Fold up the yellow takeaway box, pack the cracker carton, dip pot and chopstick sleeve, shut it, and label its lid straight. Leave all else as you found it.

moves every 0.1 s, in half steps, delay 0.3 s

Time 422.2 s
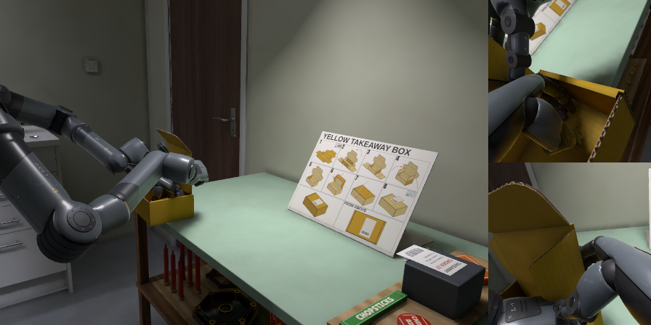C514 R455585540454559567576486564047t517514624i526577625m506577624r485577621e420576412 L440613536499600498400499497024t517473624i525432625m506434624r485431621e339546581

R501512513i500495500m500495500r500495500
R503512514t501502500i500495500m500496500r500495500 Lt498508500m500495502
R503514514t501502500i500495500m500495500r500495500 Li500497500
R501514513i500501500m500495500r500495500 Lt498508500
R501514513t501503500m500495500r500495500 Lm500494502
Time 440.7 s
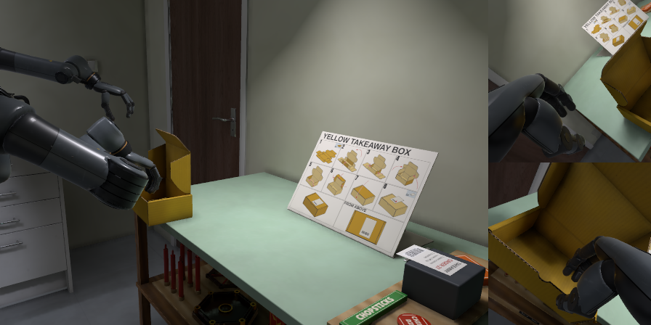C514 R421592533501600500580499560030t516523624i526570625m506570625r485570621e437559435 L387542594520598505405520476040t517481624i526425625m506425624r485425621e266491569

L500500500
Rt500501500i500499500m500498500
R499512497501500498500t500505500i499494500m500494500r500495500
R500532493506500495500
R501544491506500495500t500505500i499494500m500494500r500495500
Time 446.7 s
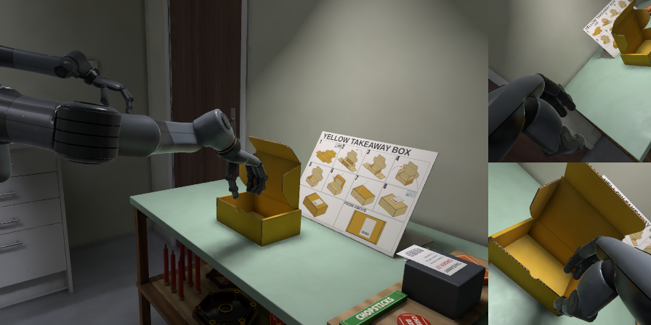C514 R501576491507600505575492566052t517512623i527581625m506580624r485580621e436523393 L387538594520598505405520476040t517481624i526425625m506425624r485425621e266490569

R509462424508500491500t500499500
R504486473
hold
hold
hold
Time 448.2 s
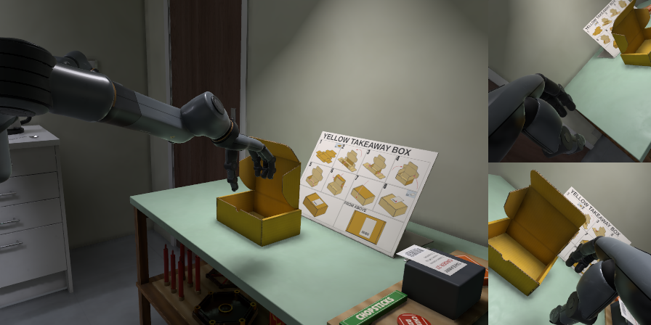C514 R503564470516598513574479564070t517503623i527589625m506590624r484590621e422506379 L387538594520598505405520476040t517481624i526425625m506425624r485425621e266491569

B504500473
R502502497 B506500466
R500500496 B508500459
L503500499 B509500453
L503500499 B509499446
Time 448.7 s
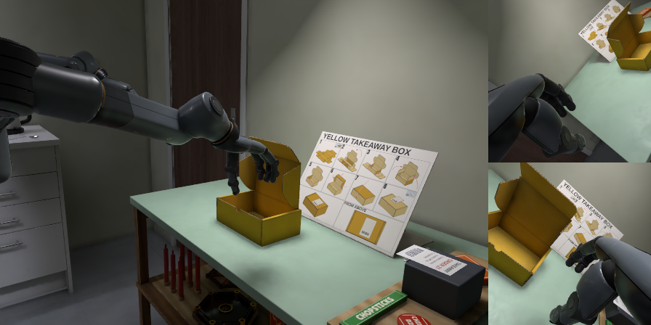C514 R505564458517598512578479559070t517503623i527589625m506590624r484590621e417506373 L398538590520598503404521483040t517481624i526425625m506425624r485425621e276491574

R501500498 B510499441
B512499436
B513499432
R501502498 L503500499 B513499427
B513499423
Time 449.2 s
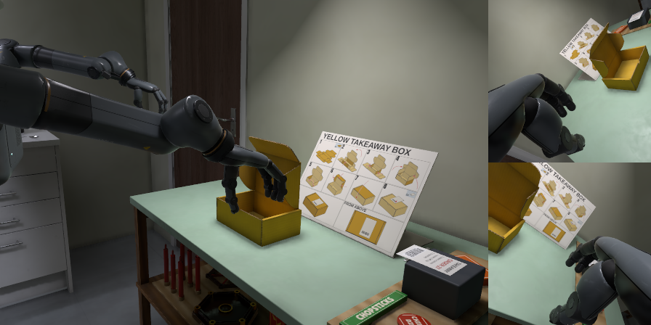C514 R505563423519598508589479541070t517503623i527589625m506590624r484590621e402505358 L428538574521598499402521503040t517481624i526425625m506425624r485425621e304491585

B514499420
B515499418
L500500498 B515499416
B515499415
B515498414
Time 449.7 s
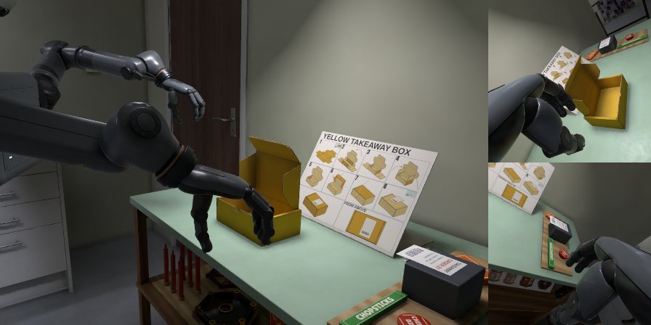C514 R491564372520598502597479511070t517503623i527589625m506590624r484590621e375505344 L465538540519598493408520534040t517481624i526425625m506425624r485425621e347491589

B515498415
B515498416
B515499420
B514499422
B514499424
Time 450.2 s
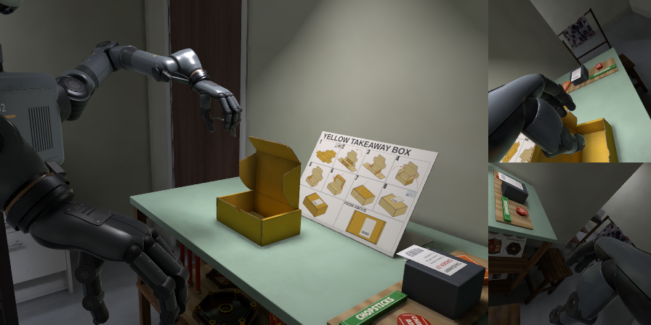C514 R465564331520598496596479483070t517503623i527589625m506590624r484590621e343505338 L488538499516598488421520558040t517481624i526425625m506425624r485425621e393491579

B513499427
B512499432
R500500500 B511499438
B510499443
R501498502 L500500503 B509499449
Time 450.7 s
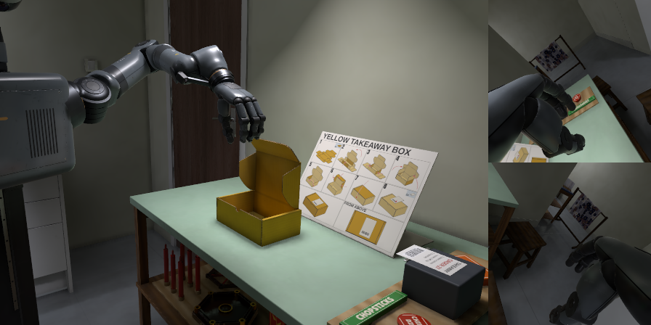C514 R426564299518598491587479455070t517503623i527589625m506590624r484590621e314505341 L499538452512598483443520579040t517481624i526425625m506425624r485425621e429491559

B508499455
L500500503 B507499462
R501500501 B506499469
B504499476
B503499483
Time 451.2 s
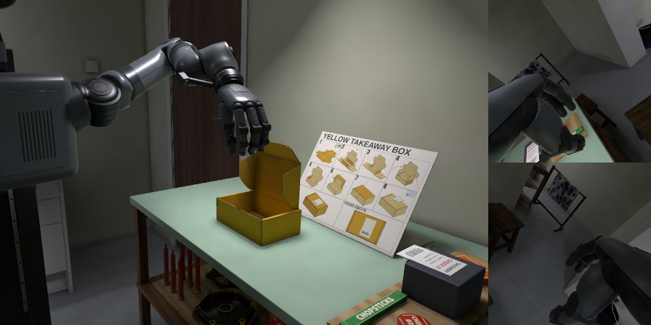C514 R402564287516598488579479442070t517503623i527589625m506590624r484590621e296505347 L499538427509598482456520587040t517481624i526425625m506425624r485425621e449491540

R503498503 L501498504 B502499490
B501499498
B501499507
B504499515
R500500500 B507500524
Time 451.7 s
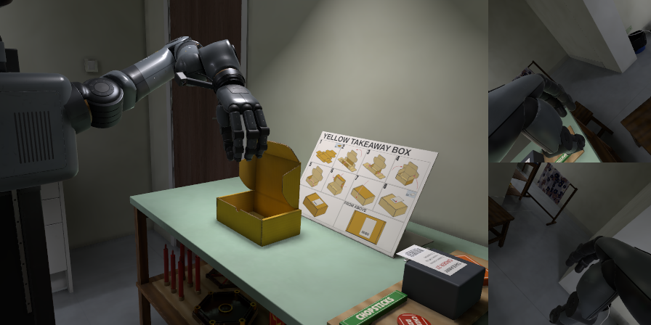C514 R394564284516598487575479437070t517503623i527589625m506590624r484590621e291506349 L498538418508598481461520590040t517481624i526425625m506425624r485425621e454491534

R504502499 L503502500 B509500532
L503502500 B511500540
B513500547
R501498502 L500500503 B515500554
B516501561
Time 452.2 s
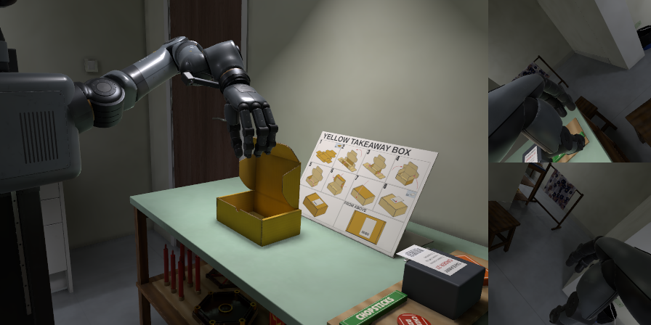C514 R416564285517598488581479446070t517503623i527589625m506590624r484590621e304506341 L505538430510598482452520585040t517481624i526425625m506425624r485425621e450490540

L501500502 B518501568
L501500502500498500500 B520501573
R504500502 B522501578
B523502583
L501500502 B524502587
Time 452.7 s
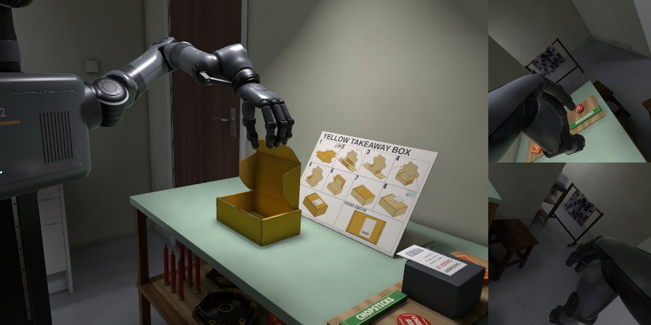C514 R460564297519598492591479465070t517503623i527589625m506590624r484590621e337506327 L515538458514598485434520572040t517481624i526425625m506425624r485425621e437490552

B525502588
B525502589
B525502591
B525503591
B525503589
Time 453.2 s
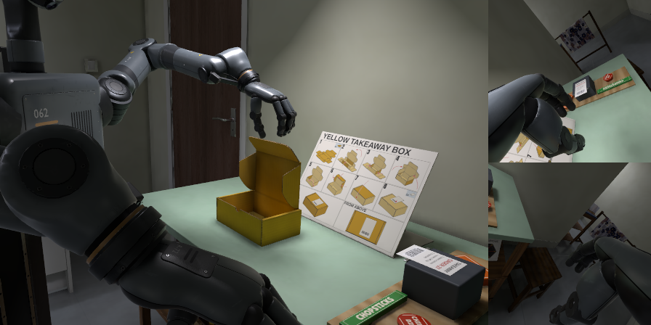C514 R516564328520598499598479494070t517503623i527589625m506590624r484590621e388506319 L518538498518598490415520549040t517481624i526425625m506425624r485425621e417490564

B525503587
B524503583
B523503580
B522502576
B521502570
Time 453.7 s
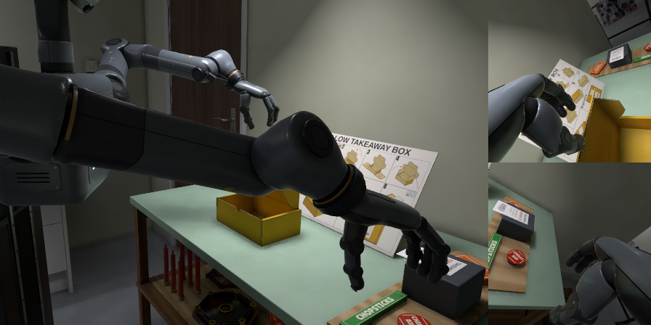C514 R559564376520598505595480525070t517503623i527589625m506590624r484590621e441506328 L509538538520598496404520520040t517481624i526425625m506425624r485425621e392490569

B519502565
R499500498 L500500500 B518502560
B516502553
B514502546
B512501538
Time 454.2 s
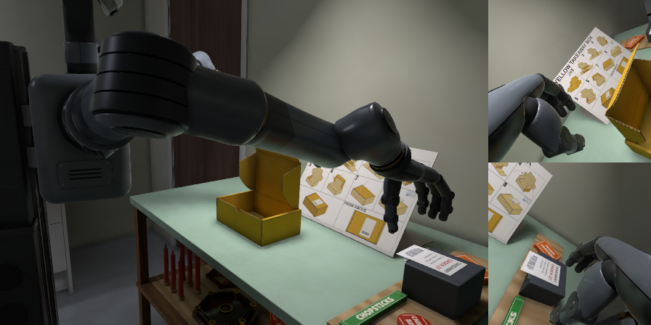C514 R582564422518598510585480548070t517503623i527589625m506590624r484590621e481506347 L493538567520598501402520495040t517481624i526425625m506425624r485425621e371490568

R499498497 L499498497 B510501531
B507501524
R499498497 L502498496 B505501518
R498498496 L502500497500502500500 B503501510
hold
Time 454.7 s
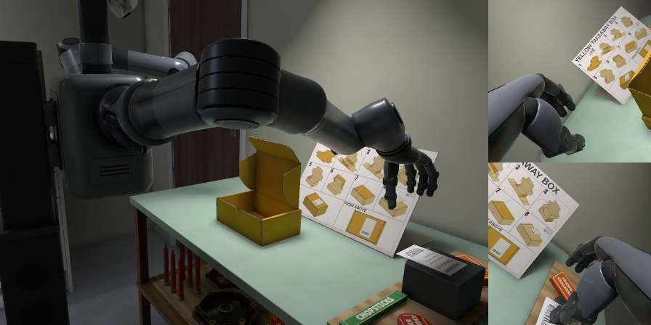C514 R589564447517598512579480558070t517503623i527589625m506590624r484590621e500506362 L483538580520598503404520483040t517481624i526425625m506425624r485425621e360490565

hold
hold
B500500500 E493499
E472496
E446491
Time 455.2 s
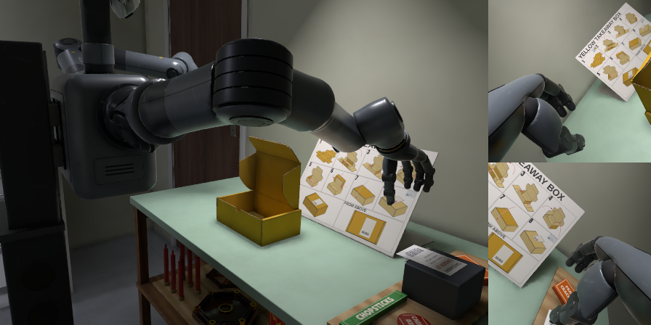C514 R589564449517598512578479559070t517503623i527589625m506590624r484590621e502506364 L482538581520598503404520483040t517481624i526425625m506425624r485425621e360491565

E428488
E431488
E453492
hold
hold
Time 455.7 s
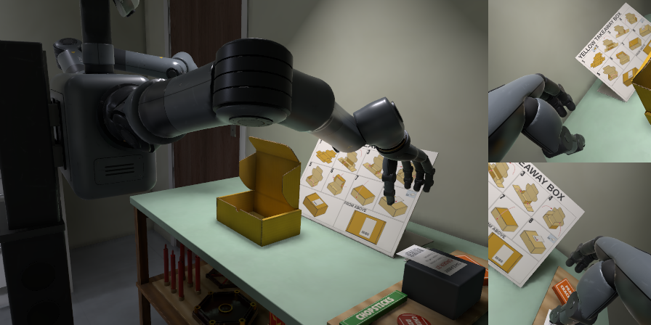C514 R589564449517598512578479559070t517503623i527589625m506590624r484590621e502506364 L482538581520598503404520483040t517481624i526425625m506425624r485425621e360491565

hold
hold
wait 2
R544522502497518507500t500497500i500503500m500503500r500503500
R591546505493536513500t500492500i501509500m500508500r499508500
R607558506493540515500t500487499i501513500m500513500r499511499
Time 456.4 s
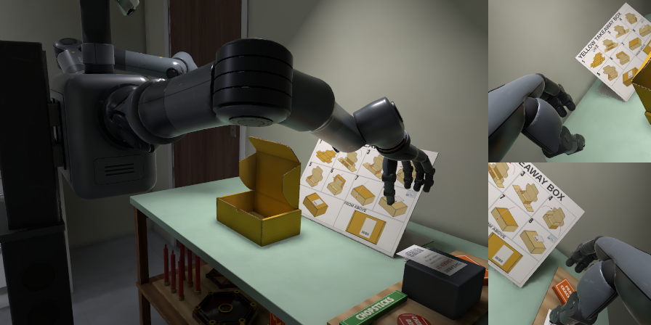C514 R589564449517598512578479559070t517503623i527589625m506590624r484590621e502506364 L482538581520598503404520483040t517481624i526425625m506425624r485425621e360491565

R601558505493538513500t500487498i501512499m500513500r499512499
R589556505494534511500i501507498m500509500r499509500
R579554503494528509500
R573552502495522505500
R567554501495518503500
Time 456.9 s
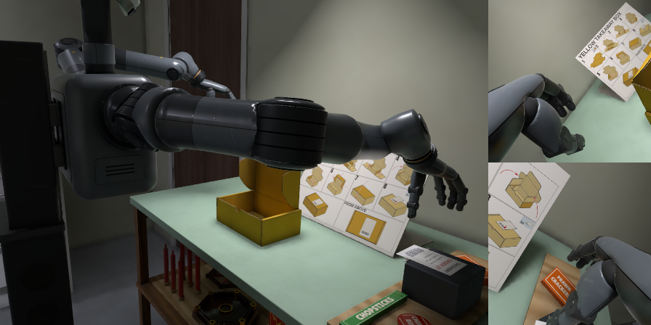C514 R611576450506600504594493534096t517489622i529605624m506605625r482604621e519527381 L483538581520598504404520483040t517481624i526425625m506425624r485425621e360491565

R561556502496512501500
R553556502498508500500
R545556501498506500500
R537552499
R524532501498502498500
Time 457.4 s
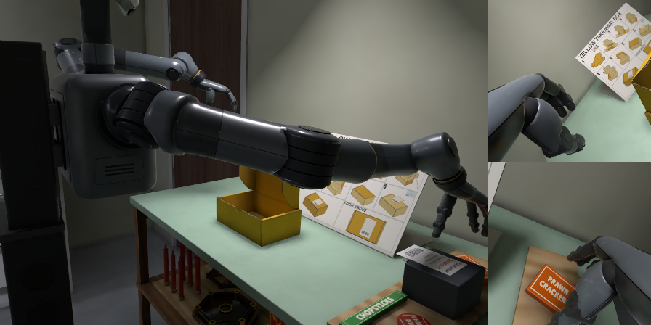C514 R629591450500600501598500518096t517487622i529602625m506607625r482607621e527537403 L482538581520598504404520483040t517481624i526425625m506425624r485425621e359491565

hold
hold
hold
R500500498
hold
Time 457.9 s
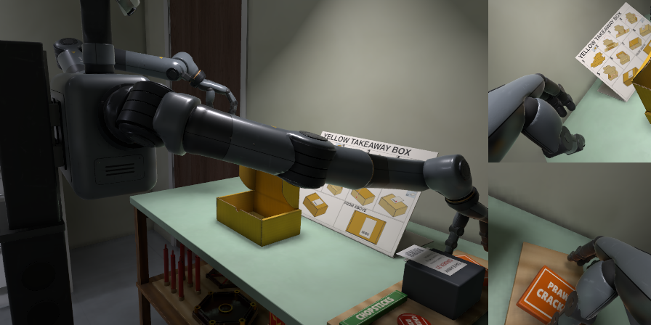C514 R635600451500600500599500515096t517487622i529602625m506607625r482607621e528540414 L482538581520598503404520483040t517481624i526425625m506425624r485425621e360491565

hold
hold
hold
hold
hold
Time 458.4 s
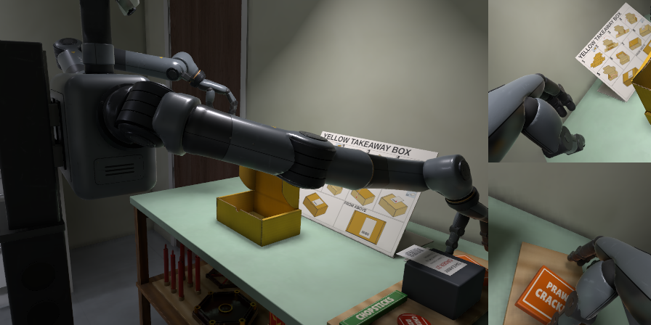C514 R635600450500600500599500515096t517487622i529602625m506607625r482607621e528540414 L482538581520598503404520483040t517481624i526425625m506425624r485425621e360491565

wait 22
R493518495500504500500t500510502i500499500m500497500r500497500
R487536491t500512502i500497500m500495500r500495500
R491544494500504500500i500497500m500495500e496512497
R498538498t500506500i500500499m500495500r500496500
R500524500t500505500i500502498m500495500r500496500
Rt500501500i500503498m500495500r500496500
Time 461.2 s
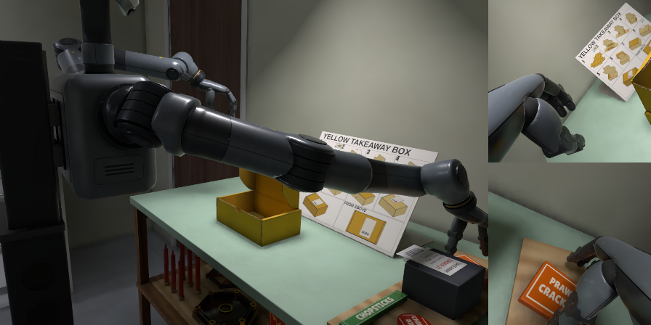C514 R634605449500600500599500513087t517497623i528597626m506603625r482603621e527542413 L482538581520598503404520483040t517481624i526425625m506425624r485425621e360491565

Rt500499500i500504498m500495500r500496500
Ri500504498m500495500r500496500
Ri501506498m500495500r500496500
Ri501508498m500495500r500496500
Ri501508498m500495500r500496500
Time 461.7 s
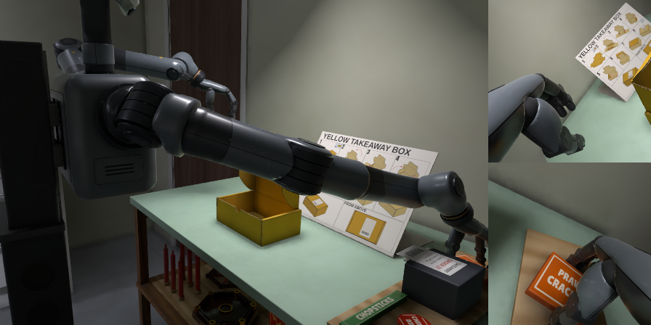C514 R634610449500600500599500512079t517500623i528594627m506596625r483597621e527543414 L482538581520598503404520483040t517481624i526425625m506425624r485425621e360491565

Rm500495500r500496500
Rm500495500r500496500
Rt500504500i500499500m500499500r500499500
Rt500512501i500495501m500499500
Rt501519501i499491502m500497500
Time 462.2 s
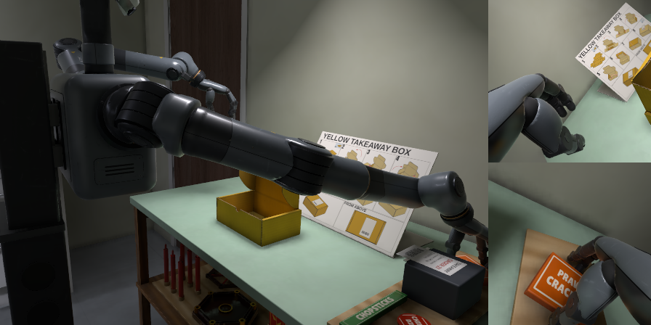C514 R634610449500600500599500512080t517499623i529602625m506588625r484590621e527543414 L482538581520598503404520483040t517481624i526425625m506425624r485425621e360491565

R502500502t501519500i500492502m500494499
Rt500516500i500493501m500490499r500497500
Rm500488499r500496500
R500500502
Rr500496500
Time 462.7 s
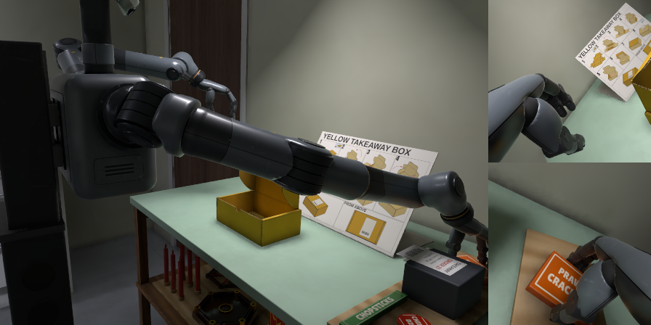C514 R634610449500600500599500512070t517506624i528594627m506592625r483592621e527543415 L482538581520598503404520483040t517481624i526425625m506425624r485425621e360491565

Rt499515499r500496500
R500484500
R500458500
R498434500
R492422500
R482414501
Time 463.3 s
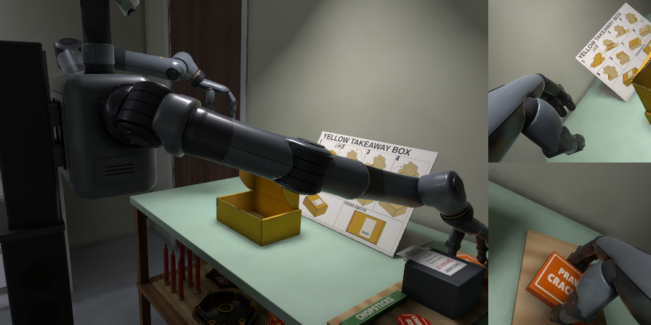C514 R634608450500600500599500512070t517505624i528592627m506590625r484590621e527542413 L482538581520598503404520483040t517481624i526425625m506425624r485425621e360491565

R473408503
R477424504
R487462502
R496492501
hold
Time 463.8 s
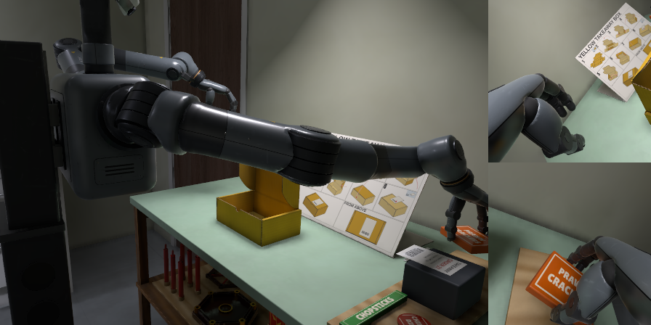C514 R630585450501600499599499513070t517505624i528592627m506590625r484590621e527533400 L482538581520598503404520483040t517481624i526425625m506425624r485425621e360491565

hold
hold
B499500501
B490500504
B475500511
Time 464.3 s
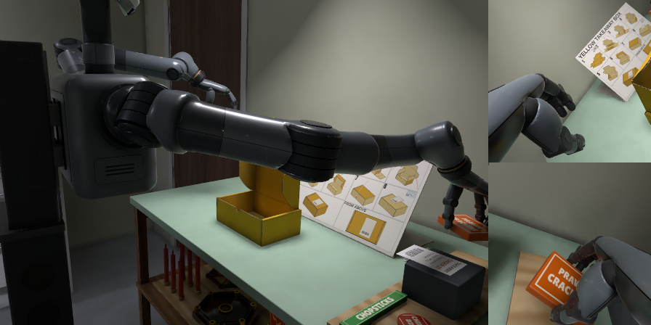C514 R629583450500600500599500513070t517505624i528592627m506590625r484590621e527533400 L482538581520598503404520483040t517481624i526425625m506425624r485425621e360491565

B461499518
B455499523
R488488497 L485492495 B457499520
R500496500 L498500500 B468499514
R510510502 B484500507
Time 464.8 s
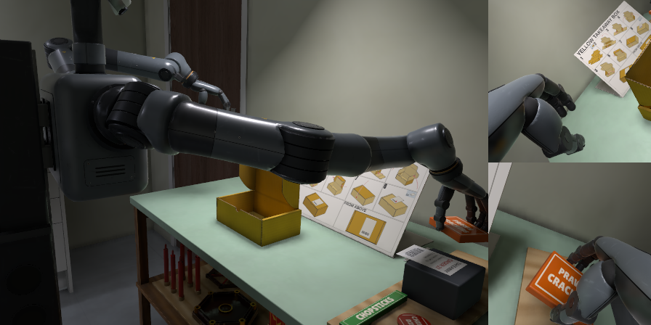C514 R617583452500600500598500517070t517505624i528592627m506590625r484590621e517533398 L465538576520598504404520478040t517481624i526425625m506425624r485425621e343491555

hold
hold
hold
hold
hold
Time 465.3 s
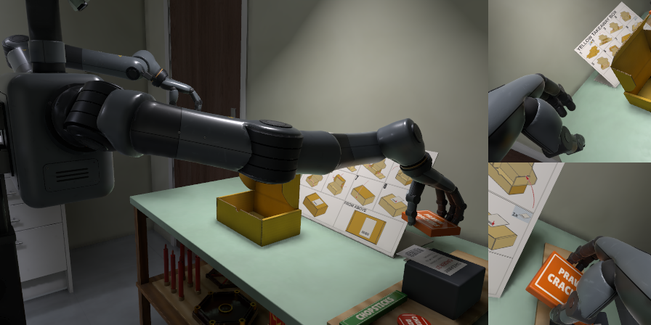C514 R610583454500600500598500520070t517505624i528592627m506590625r484590621e511533396 L454538573520598505405520476040t517481624i526425625m506425624r485425621e332491548

hold
hold
hold
hold
R447500498500498500500
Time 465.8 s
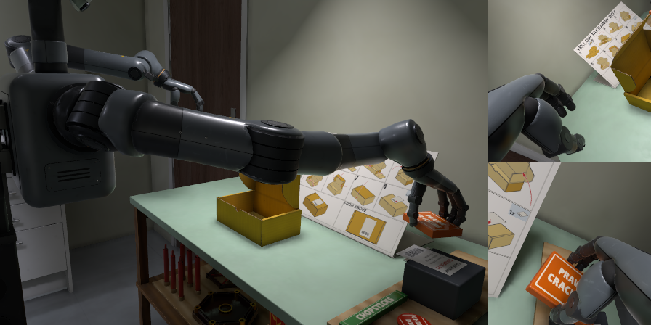C514 R610583453500600500598500520070t517505624i528592627m506590625r484590621e511533396 L454538573520598505405520476040t517481624i526425625m506425624r485425621e333491548

R397504497500494500500
R371508496502492501500
R361506500501492502500t498516500i501498501r500496500
R360508506501492504500
R363508511501492504500e468460442
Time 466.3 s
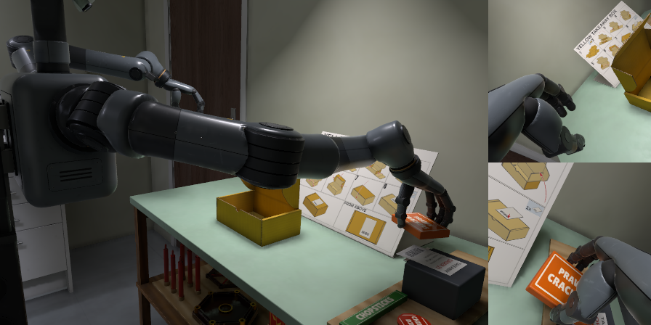C514 R593583453501600500597499523070t517505624i528592627m506590625r484590621e506531380 L454538573520598505405520476040t517481624i526425625m506425624r485425621e333491548

R368506514499492502500e473462455
R376504516499492502500
R382506522501490504500
R389504528501490504500
R396504532499492502500t501516500i501498500
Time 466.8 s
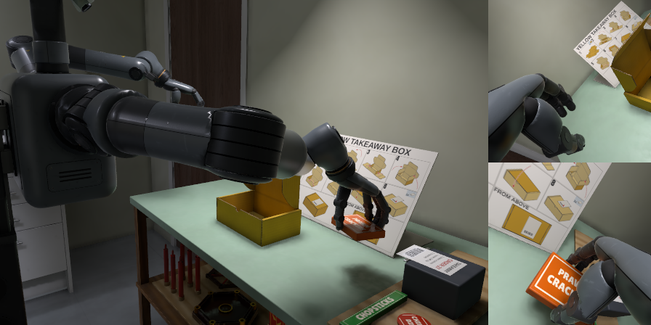C514 R560585455502600500596498529070t515505624i528592627m506590625r484590621e498523365 L454538573520598505405520476040t517481624i526425625m506425624r485425621e333491548

R403504536499492502500
R412504543499490502500
R419502547499490502500
R428502551500490500500
R435502557500490500500e525544546
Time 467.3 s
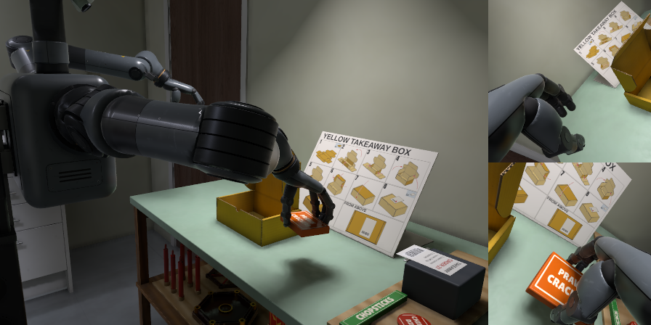C514 R532586463501600500593499537070t516505624i528592627m506590625r484590621e498526365 L454538573520598505405520476040t517481624i526425625m506425624r485425621e333491548

R444502562499490502500
R453502568499490502500
R459502574500490500500
R461500585500490500500
R462500595500488500500e520534603
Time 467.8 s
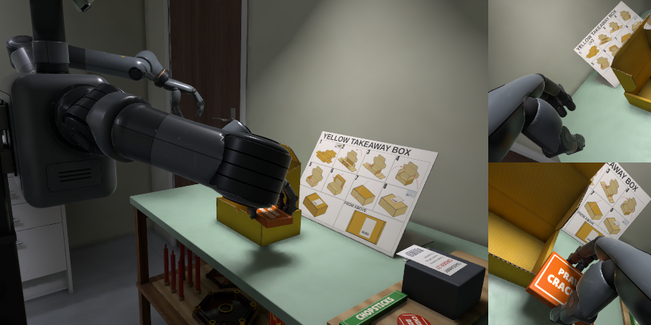C514 R515587478500600500589500545070t516505624i528592627m506590625r484590621e504539378 L454538573520598505405520476040t517481624i526425625m506425624r485425621e333491548

R464500604502488499500e515526606
R468500603502488499500e507520603
R474500597500490500500e501514596
R483500585500490500500e497508582
R494502567e496502561
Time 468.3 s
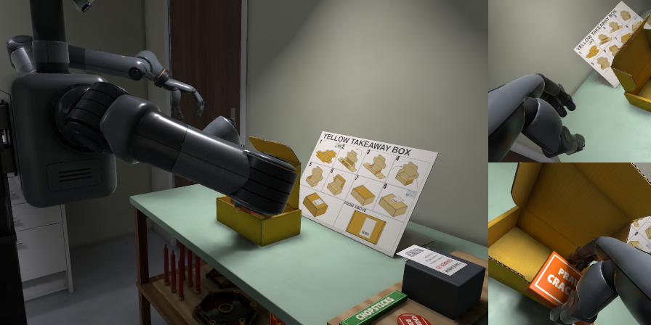C514 R505587503500600500584500554070t516505624i528592627m506590625r484590621e509548405 L454538573520598505405520476040t517481624i526425625m506425624r485425621e333491548

R510514548502496501500
R524538533
R526542519
R514524508
hold
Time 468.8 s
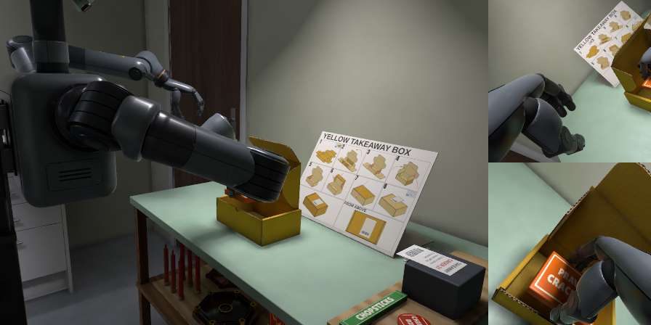C514 R503589522500600499581501559070t516505624i528592627m506590625r484590621e507549420 L454538573520598505405520476040t517481624i526425625m506425624r485425621e333491548

hold
hold
Ri501499500r500495500
hold
R502500499
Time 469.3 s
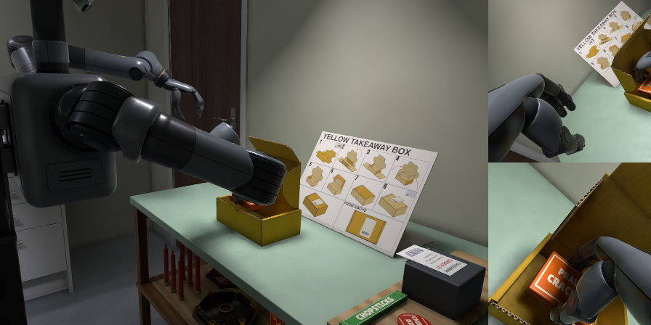C514 R505594524500600500581500559070t516505624i528592627m506590625r484590621e507551420 L454538573520598505405520476040t517481624i526425625m506425624r485425621e333491548

hold
R501500498
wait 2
R501530502
R503560503
R503566503e490520499
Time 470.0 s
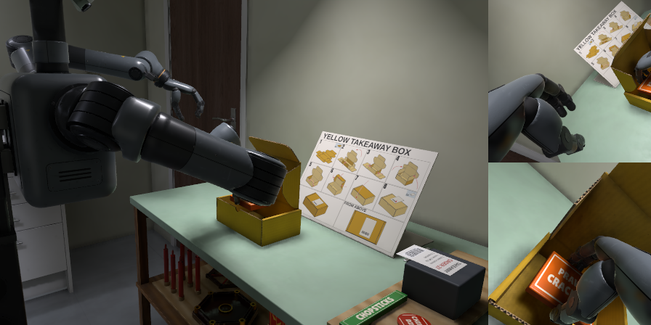C514 R506594524500600500581500559070t516505624i528592627m506590625r484590621e507551420 L454538573520598505405520476040t517481624i526425625m506425624r485425621e333491548

R502554501e492516500
R500544500e494514498
R498534499
R500518500
hold
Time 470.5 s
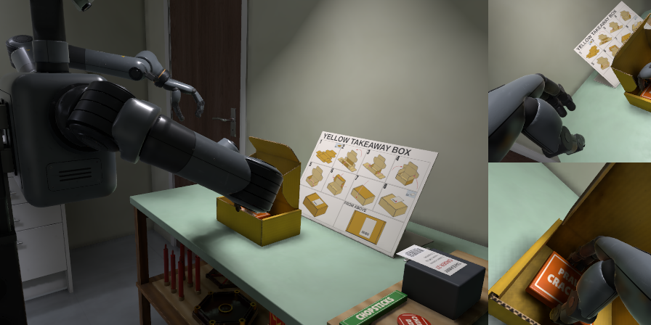C514 R506608524500600499581501559070t516505624i528592627m506590625r484590621e504556420 L454538573520598505405520476040t517481624i526425625m506425624r485425621e333491548

hold
hold
R500504500500500500500t500512500i501499500m500492500r500497500
Rt500504500m500497500r500499500
Rt500499500i500501500m500501500r500501500
Rt500499500m500501500r500501500
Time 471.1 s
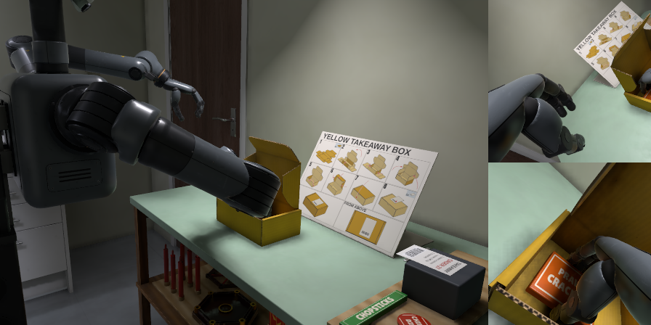C514 R506611524500600500581500559071t516503624i528592627m506590625r484590621e504556420 L454538573520598505405520476040t517481624i526425625m506425624r485425621e333491548

Rt500499500i500502500m500502500r500502500
R501500498t500498500i500503500m500502500r500503500
Rt500496500i500504499m500504500r500504500
Ri500501500
Rt500495500i500502499m500505500r499506500
Ri500503499m500504500
Ri500502499r500503500
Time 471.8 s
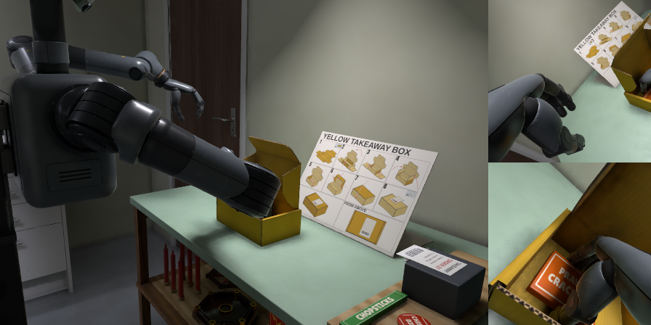C514 R506611524500600500581500559081t516499624i528597626m506595625r483595621e504557420 L454538573520598505405520476040t517481624i526425625m506425624r485425621e333491548

Rt501499500i501506498
hold
hold
R500464500i500502499
R498426499i500504498
R491404495
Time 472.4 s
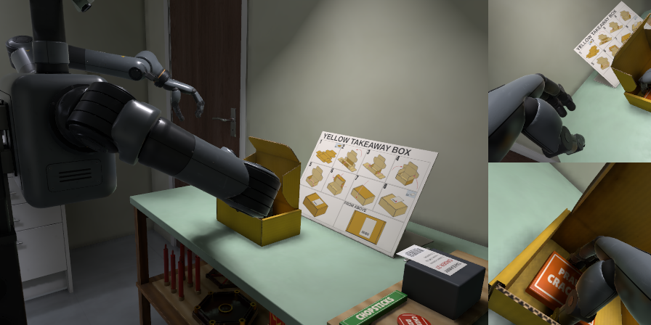C514 R506611524500600500581500559087t517495624i528597626m506599625r483599621e504557420 L454538573520598505405520476040t517481624i526425625m506425624r485425621e333491548

R482406483e517464492
R468426450498498499500e516472465
R460452419498496499500e513482437
R475478402498494499500e506488415
R498490398496494499500e502482401
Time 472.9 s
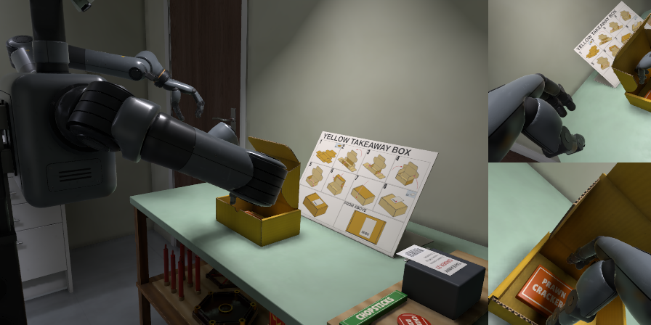C514 R502590519501600500580500560087t517495624i528597626m506599625r483599621e508549416 L454538573520598505405520476040t517481624i526425625m506425624r485425621e333490548

R518498395496492499500e495468389
R528502396496492499500
R528500410496494499500
R524500428496494499500
R523500438498494499500e473468431
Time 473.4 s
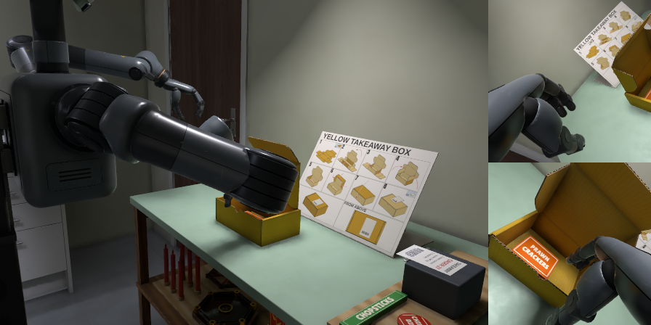C514 R503587492503600499576499565087t517495624i528597626m506599625r483599621e507543389 L454538573520598505405520476040t517481624i526425625m506425624r485425621e333491548

R522500448499494498500e459522437
R521500454499494498500e440582445
R523500454499496498500e427610457
R525500453499498498500e421604468
R528500450497496497500e421588477
